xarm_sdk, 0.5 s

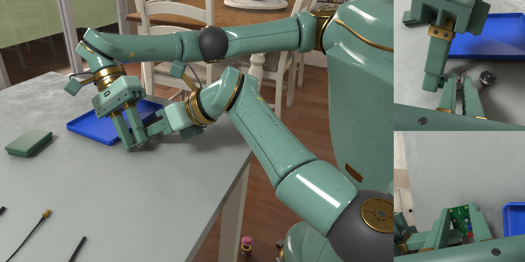R 685 -69 28, -23 64 -73, 64 -47 -61, 29. L 647 -88 34, 66 -49 -58, -71 -65 -27, 10. Camera 702 463 371, -23 -82 -52, -97 26 2
right.set_servo_cartesian([685.1, -68.9, 28.3, -140.1, -17.6, 39.8])
right.set_gripper_position(223)
left.set_servo_cartesian([647.1, -88.1, 33.7, -155.3, -50.5, -67.3])
left.set_gripper_position(77)

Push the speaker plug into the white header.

right.set_servo_cartesian([684.7, -68.3, 28.4, -140.2, -17.7, 39.8])
right.set_gripper_position(1)
left.set_servo_cartesian([649.6, -93.3, 40.0, -155.3, -50.4, -67.3])
